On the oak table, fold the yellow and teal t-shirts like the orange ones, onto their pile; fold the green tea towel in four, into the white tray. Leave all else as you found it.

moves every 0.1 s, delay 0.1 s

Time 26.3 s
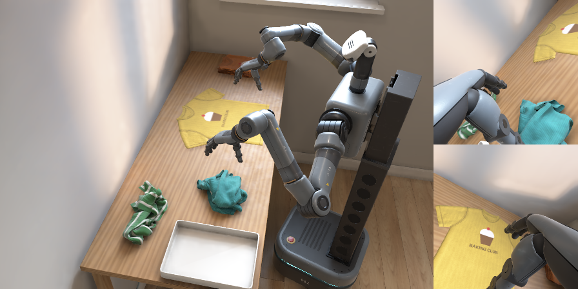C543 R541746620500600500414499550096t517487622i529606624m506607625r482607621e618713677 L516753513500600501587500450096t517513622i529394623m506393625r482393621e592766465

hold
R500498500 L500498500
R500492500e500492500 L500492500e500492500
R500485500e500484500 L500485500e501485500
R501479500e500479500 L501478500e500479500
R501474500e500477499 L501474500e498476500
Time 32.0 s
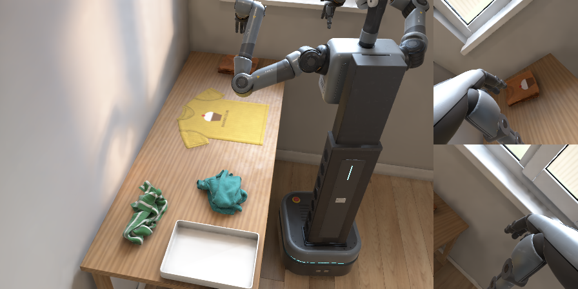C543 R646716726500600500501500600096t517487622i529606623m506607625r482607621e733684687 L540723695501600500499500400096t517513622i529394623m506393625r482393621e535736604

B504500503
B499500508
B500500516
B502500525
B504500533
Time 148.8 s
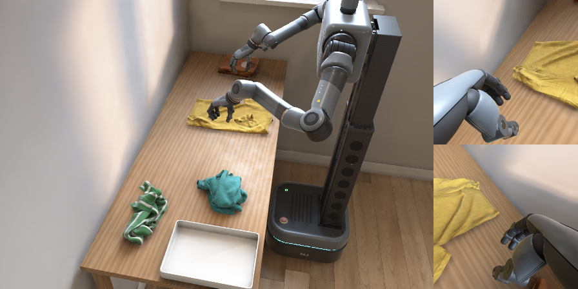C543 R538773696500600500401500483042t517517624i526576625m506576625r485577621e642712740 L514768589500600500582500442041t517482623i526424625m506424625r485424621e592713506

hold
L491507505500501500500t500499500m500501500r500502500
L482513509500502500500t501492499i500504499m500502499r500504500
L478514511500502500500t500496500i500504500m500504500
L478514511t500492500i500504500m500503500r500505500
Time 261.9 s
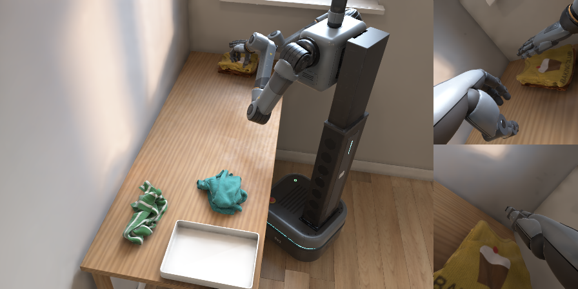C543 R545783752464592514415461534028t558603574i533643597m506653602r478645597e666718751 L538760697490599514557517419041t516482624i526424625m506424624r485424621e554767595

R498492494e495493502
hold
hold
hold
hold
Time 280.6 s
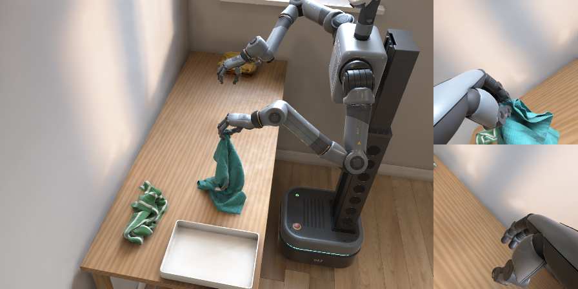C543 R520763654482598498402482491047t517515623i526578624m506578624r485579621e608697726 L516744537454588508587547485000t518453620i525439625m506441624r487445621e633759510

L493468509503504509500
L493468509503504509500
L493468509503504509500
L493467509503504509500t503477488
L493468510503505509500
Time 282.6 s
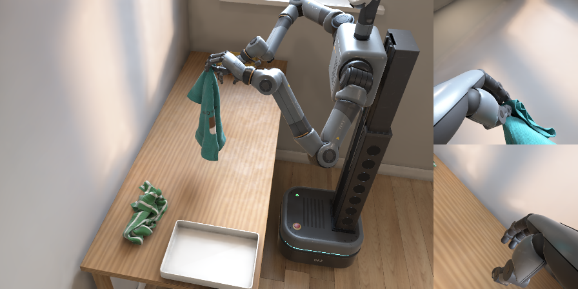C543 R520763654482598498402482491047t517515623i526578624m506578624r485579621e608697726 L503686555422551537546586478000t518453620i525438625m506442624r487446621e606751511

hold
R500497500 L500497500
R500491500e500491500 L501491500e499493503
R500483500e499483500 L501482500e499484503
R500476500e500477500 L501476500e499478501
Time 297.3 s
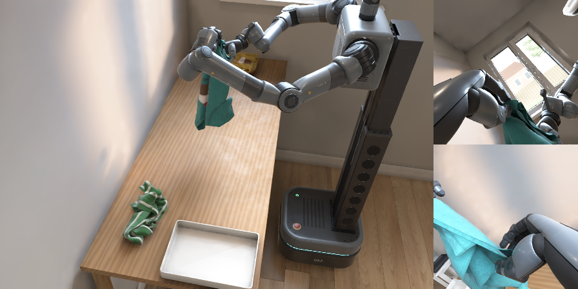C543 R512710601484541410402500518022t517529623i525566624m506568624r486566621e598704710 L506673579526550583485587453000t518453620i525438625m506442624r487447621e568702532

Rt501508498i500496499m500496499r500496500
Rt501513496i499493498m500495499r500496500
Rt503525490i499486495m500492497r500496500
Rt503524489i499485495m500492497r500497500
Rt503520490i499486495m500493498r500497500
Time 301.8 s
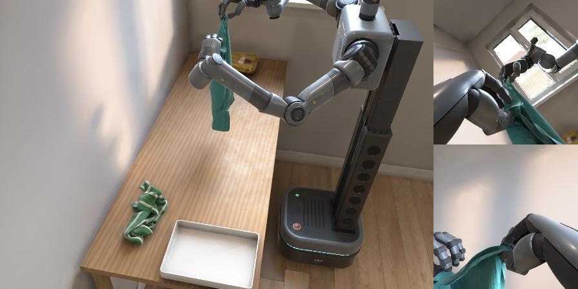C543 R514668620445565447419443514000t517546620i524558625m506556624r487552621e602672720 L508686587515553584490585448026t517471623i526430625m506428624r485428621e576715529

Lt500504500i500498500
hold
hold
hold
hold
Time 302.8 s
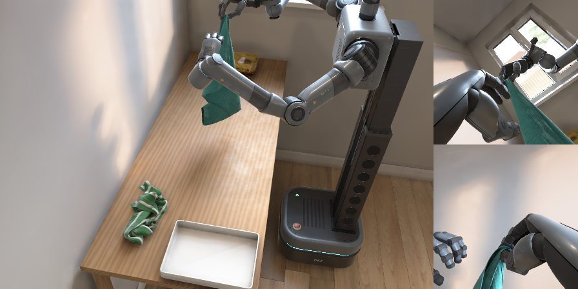C543 R514668620445565447419443514000t517546620i524558625m506556624r487552621e602672720 L508686587515553584490585448047t517485624i526422625m506421624r485421621e576715529

R501497503 L498496485498498500500
R501494505 L495493470496495500500
R502493505 L495493466496494500500
R502494504 L496496469497494499500
R501495504 L498499474496492497500
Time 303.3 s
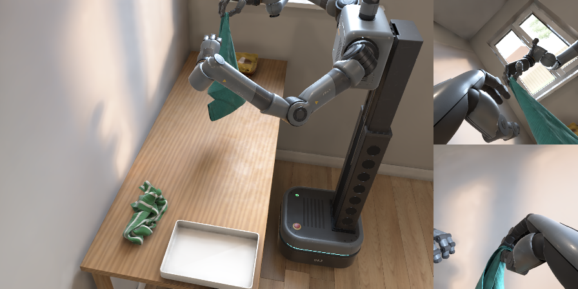C543 R515666622445565447419443514000t517546620i524558625m506556624r487552621e603671722 L506684575509557582494582444047t517485624i526422625m506421624r485421621e577712523

R500497504 L499502479496489494500
R501497504 L502505481496487493500
R501497503 L504508481496487493500
R502496502 L506511480496487492500
R501497502 L507514481496487492500
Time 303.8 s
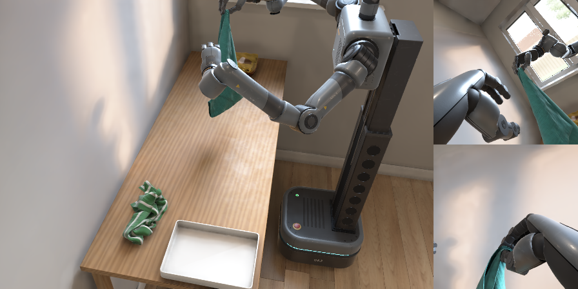C543 R515665624445565447419443514000t517546620i524558625m506556624r487552621e605670722 L506686565500562579514578439047t517485624i526422625m506421624r485421621e585715515

R501498502 L508516483496487492500
R500498502 L509516486496487492500e529509481
R500498502 L509517488496487493500e530508482
R501498502 L509517490496488493500e528506485
L508516493496487492500e527505487
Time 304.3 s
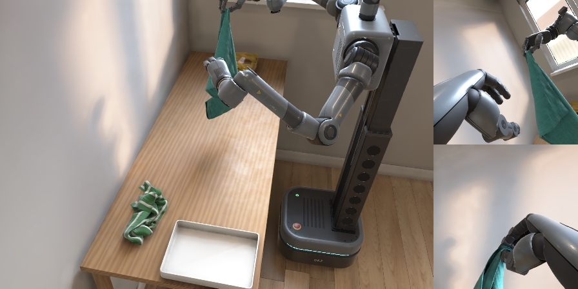C543 R515663624445565447419443514000t517546620i524558625m506556624r487552621e605669723 L510695556490568573540570441047t517485624i526422625m506421624r485421621e600720505

R501499501 L507516495497487492500e525503488
L505515497500490490500
L504515499504493488500
L504516500506495487500
R499500500 L503517499506495487500
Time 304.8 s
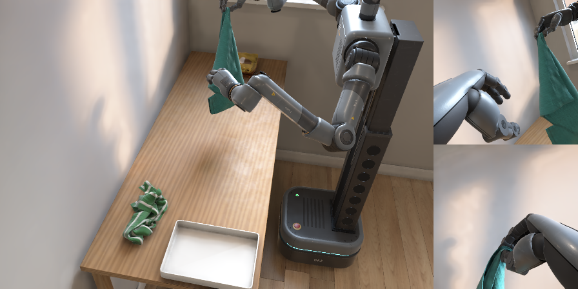C543 R515663625445564447419443514000t517546620i524558625m506556624r487552621e606669723 L513703553489571570563559450047t517485624i526422625m506421624r485421621e612722500

L503516499506494487500
L504516500505494487500
L505516501505495486500
L504516501506495487500
L503518502506494487500
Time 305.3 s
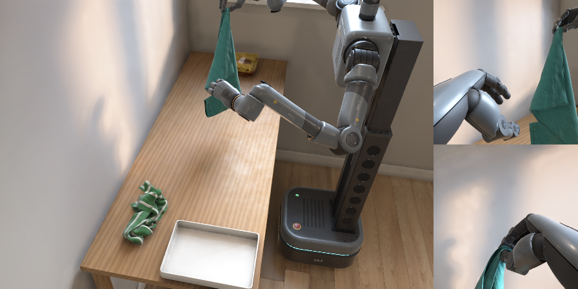C543 R515663625445565447419443514000t517546620i524558625m506556624r487552621e606669723 L515712553499564577581546463047t517485624i526422625m506421624r485421621e618724499

L503518503506494487500
L503517504506495487500
L504518505505495487500
L503518506505494486500
L503517506505494487500
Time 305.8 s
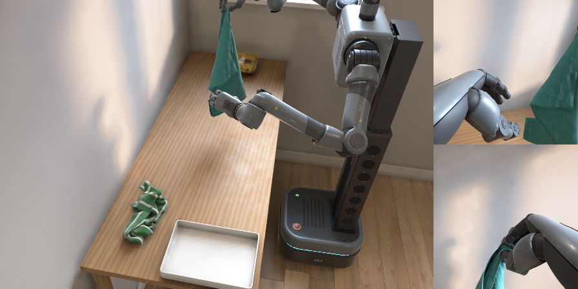C543 R515663625445565447419443514000t517546620i524558625m506556624r487552621e606669723 L517721555505554584593527476047t517485624i526422625m506421624r485421621e623726499

L502510505503497493500
hold
hold
L500500500500500500500
hold
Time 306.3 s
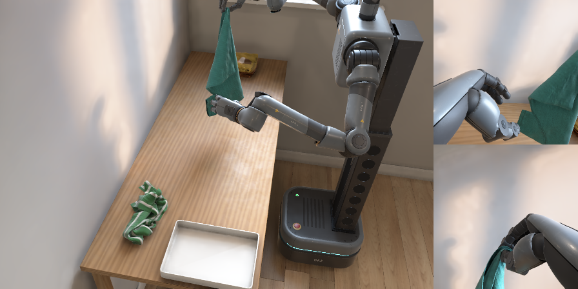C543 R515663625445565447419443514000t517546620i524558625m506556624r487552621e606669723 L518726557507549587597517483047t517485624i526422625m506421624r485421621e625727499

hold
hold
hold
hold
hold
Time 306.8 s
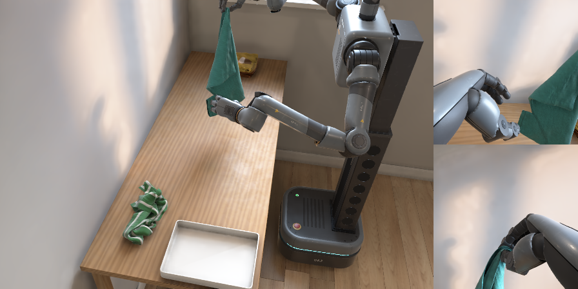C543 R515663625445565447419443514000t517546620i524558625m506556624r487552621e606669723 L518726557507549587597517483047t517485624i526422625m506421624r485421621e625727499

hold
hold
hold
hold
hold
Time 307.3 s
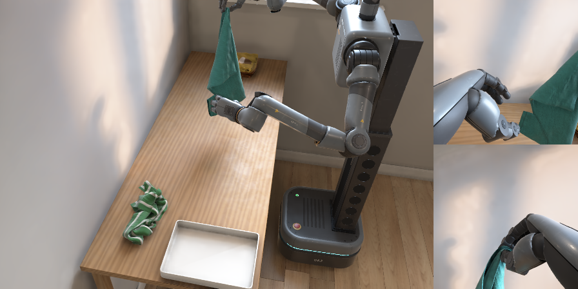C543 R515663625445565447419443514000t517546620i524558625m506556624r487552621e606669723 L518726557507549587597517483047t517485624i526422625m506421624r485421621e625727499

hold
hold
hold
hold
R497500499500503501500 L500500501501495499500e506496496
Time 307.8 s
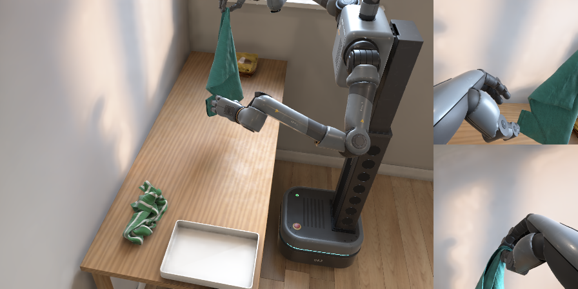C543 R515663625445565447419443514000t517546620i524558625m506556624r487552621e606669723 L518726557507549587597517483047t517485624i526422625m506421624r485421621e625727499

R494500498500505501500 L499499502501490497500t500499500i500501500m500501500r500501500
R492500497500506500500 L499499502502488496500
R492500498500506500500 L499499503502487497500
R492500498500506500500 L499499504502487497500
R492499498500506500500 L499498506502488497500i500501500r500501500
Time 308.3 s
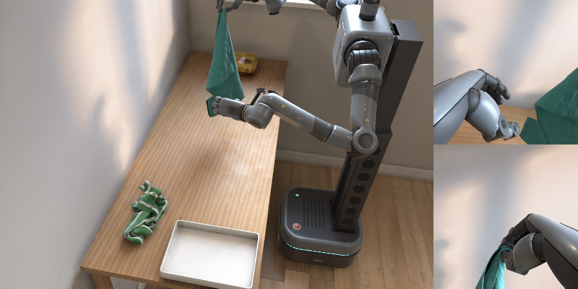C543 R511663624439564453422442523000t517546620i524558625m506556624r487552621e600670719 L516725559491546588599511504045t517484624i526423625m506422624r485422621e632724496

R492499497500506500500 L499498507501488497500t500499500m500501500
R492500498500506500500 L500499507501487497500m500499500
R492500498501506500500e491495490 L500498507502487497500m500501500
R492500497501506500500 L499498507502488497500i500501500m500499500r500501500
R491499498500506500500 L499498507502488497500t500496499i500503499m500501500
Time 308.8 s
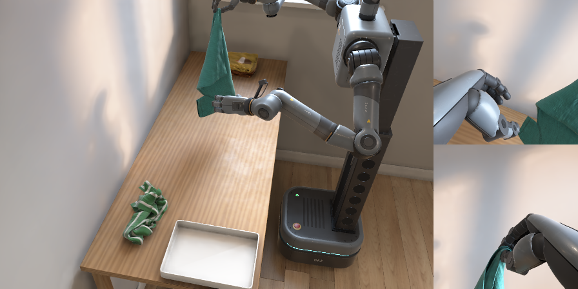C543 R506663623434565461424442531000t517546620i524558625m506556624r487552621e595668713 L515724562474545586596505527044t517483624i526424625m506423624r485423621e635729500

R491500498500506500500 L499498508502488497500t500499500i500501500m500502500
R491500498500506500500 L499498509502487497500m500502500
R491500498500506500500 L499498509502487498500
R492500497500506500500 L500498509502488500500
R492499497500507500500 L500497510501488501500
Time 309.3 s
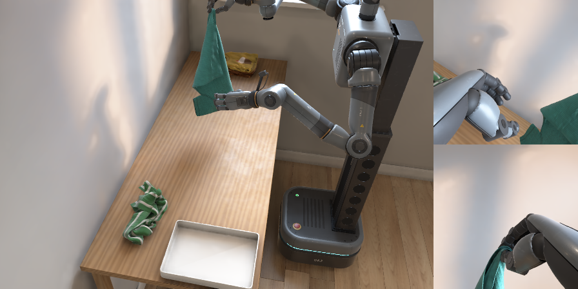C543 R501663622431565468428442539000t517546620i524558625m506556624r487552621e591668709 L514723566458543580588499547042t517482624i526424625m506424624r485424621e635740511

R491500498500507500500 L500498511501488502500
R491500498500506501500 L500498512502487502500
R491500497500506501500 L500497514502487502500
R491499498500507500500 L500496515501488502500
R491500498500507500500 L500497515501488502500e498510532
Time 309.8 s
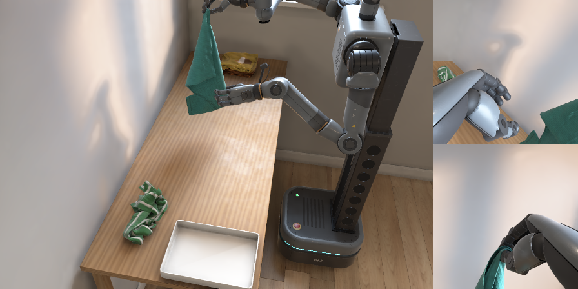C543 R496663621427564476433442547000t517546620i524558625m506556624r487552621e586668701 L514721572439539569575500566042t517482624i526424625m506424624r485424621e635750530

R491500497500507500500 L501497515501487502500e497507525
R491499496500507500500 L501496516502487502500e494504518
R491499497500507500500 L500496517502488502500e491502513
R491500497500506500500 L500496517501488502500e488501511
R491500497500506500500 L500496516501488502500e486500509
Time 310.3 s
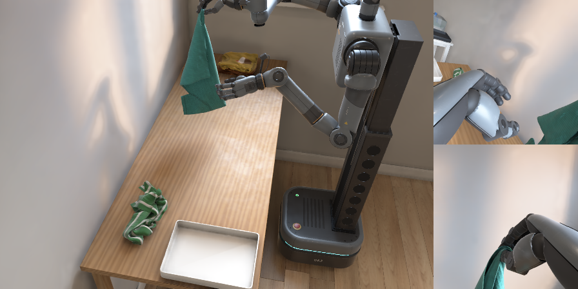C543 R490663619425565486440442556000t517546620i524558625m506556624r487552621e581667691 L513719581422535552556500583042t517482624i526424625m506424624r485424621e631754544

L500497511501493502500e490500505
Le496500501
R501499500 L501499500500500500500
hold
hold
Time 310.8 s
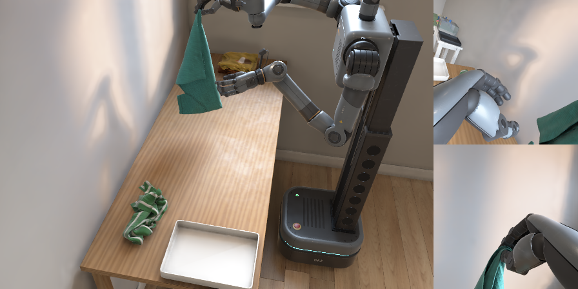C543 R489663619424565489442442558000t517546620i524558625m506556624r487552621e581667689 L513718584418533547550500587042t517482624i526424625m506424624r485424621e628754545

hold
hold
L500501500
hold
hold
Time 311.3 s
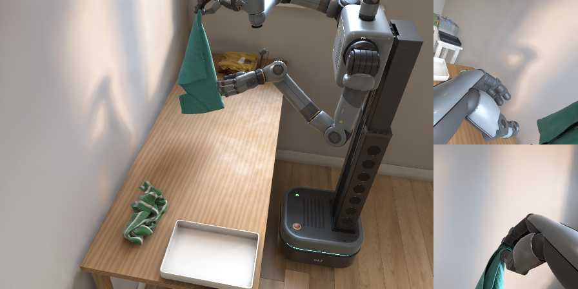C543 R489663619425565489442442558000t517546620i524558625m506556624r487552621e581667689 L513719584418533547550500587042t517482624i526424625m506424624r485424621e628754545

hold
hold
hold
hold
hold
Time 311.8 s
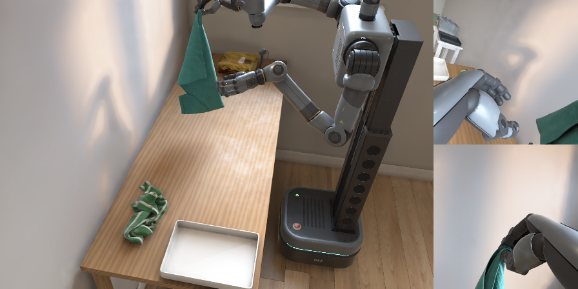C543 R489663619425565489442442558000t517546620i524558625m506556624r487552621e581667689 L513719584418533547550500587042t517482624i526424625m506424624r485424621e629754545

hold
hold
hold
hold
hold
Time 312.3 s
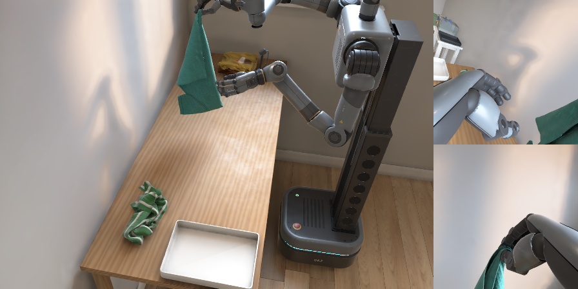C543 R489663619424565489442442558000t517546620i524558625m506556624r487552621e581667689 L513719584418533547550500587042t517482624i526424625m506424624r485424621e629754545

hold
hold
hold
hold
hold
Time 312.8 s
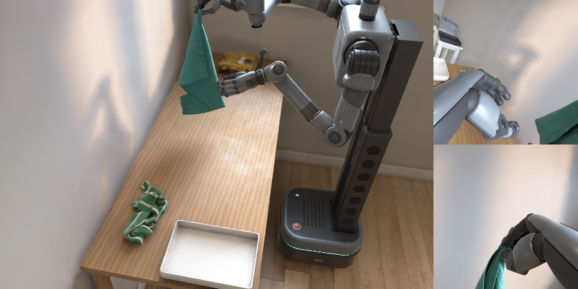C543 R489663619424565489442442558000t517546620i524558625m506556624r487552621e581667689 L513719584418533547550500587042t517482624i526424625m506424624r485424621e628754545

hold
hold
hold
hold
hold
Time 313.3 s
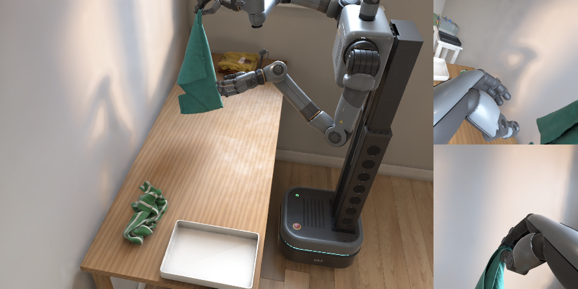C543 R489663619424565489442442558000t517546620i524558625m506556624r487552621e581667689 L513719584418533547550500587042t517482624i526424625m506424624r485424621e629754545

hold
L493505504500495500500e489498501
L486509509500490500500e478496503
L484509512500489500500e473495505
L485508513500489500500e472495506
L487507514500488500500e471494508
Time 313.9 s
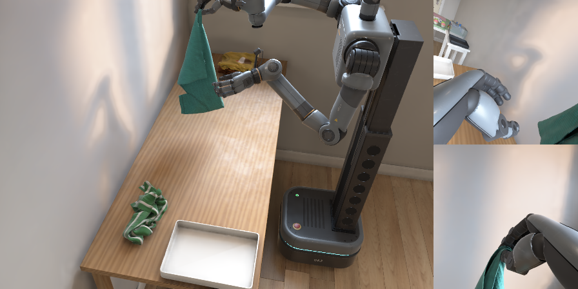C543 R489663619424565489442442558000t517546620i524558625m506556624r487552621e581666689 L508721586414533538540500592042t517482624i526424625m506424624r485424621e621752546

L490506514500488500500e471492509
L492505514500488500500e473491511
L494505515500489500500e475491513
L496503516500492500500e482493515
L497503517500495500500e489495516
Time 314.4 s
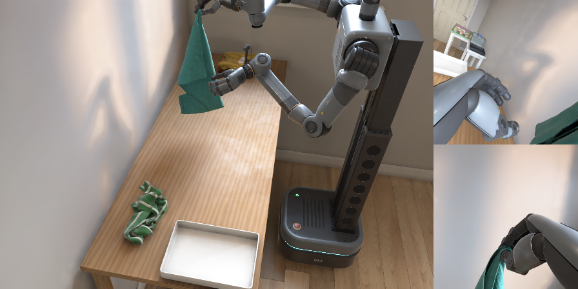C543 R489663619424565489442442558000t517546620i524558625m506556624r487552621e581667689 L502725594407533516517500599042t517482624i526424625m506424624r485424621e604747553

L499502517
L500501518
L502501518
L503501518
L503501518
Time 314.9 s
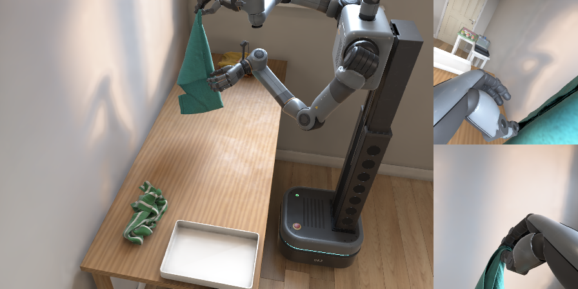C543 R489663619424565489442442558000t517546620i524558625m506556624r487552621e581666689 L502726603407533513514500599042t517482624i526424625m506424624r485424621e602746560

L503501517
L502500510
L501499504
hold
hold
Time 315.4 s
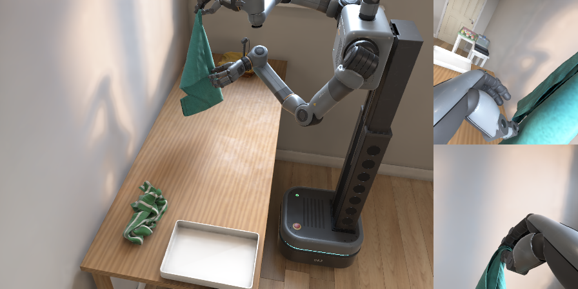C543 R489663619424565489442442558000t517546620i524558625m506556624r487552621e581666689 L503726610407533513514500599042t517482624i526424625m506424624r485424621e601745564

hold
hold
hold
hold
hold
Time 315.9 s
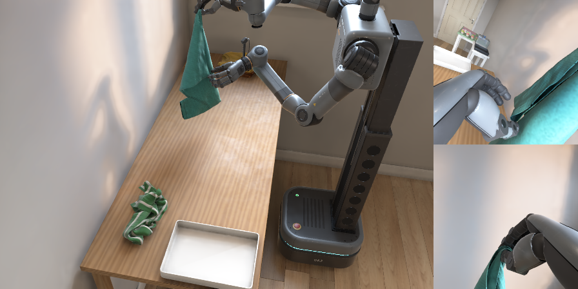C543 R489663619424565489442442558000t517546620i524558625m506556624r487552621e581666689 L503726610407533514514500599042t517482624i526424625m506424624r485424621e601745564

hold
hold
hold
hold
hold
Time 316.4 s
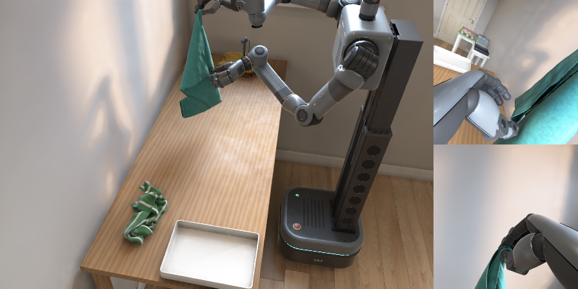C543 R489663619424565489442442558000t517546620i524558625m506556624r487552621e581666689 L503726609407533514514500599042t517482624i526424625m506424624r485424621e601745564

hold
hold
hold
hold
hold
